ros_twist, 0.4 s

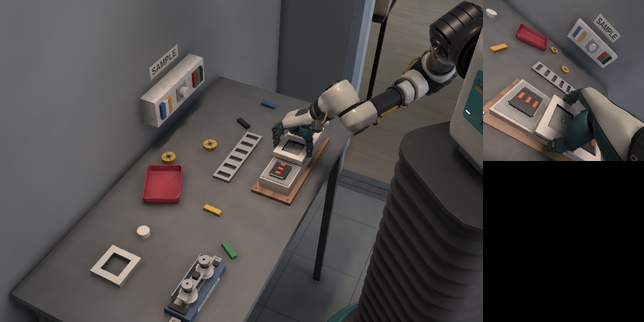R 273 -381 71, 0 0 -100, 70 -72 0, 79, tips 16 0 125, 24 95 126, 6 95 125, -10 43 56, -22 42 51. Base. Camera 748 617 1042, -23 -70 -68, -95 31 0

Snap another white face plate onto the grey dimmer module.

twist: {linear: {x: -0.003, y: -0.003, z: -0.019}, angular: {x: 0.00, y: 0.00, z: 0.00}}
gripper: {position: 0.064}
thumb: {thumb_x: -0.002, thumb_y: -0.002, thumb_z: -0.002}
index: {index_x: 0.000, index_y: 0.000, index_z: 0.000}
middle: {middle_x: 0.000, middle_y: 0.000, middle_z: 0.000}
ring: {ring_x: 0.000, ring_y: 0.000, ring_z: 0.000}
little: {little_x: 0.000, little_y: 0.000, little_z: 0.000}
cmd_vel: {linear: {x: 0.000, y: 0.000}, angular: {z: 0.000}}
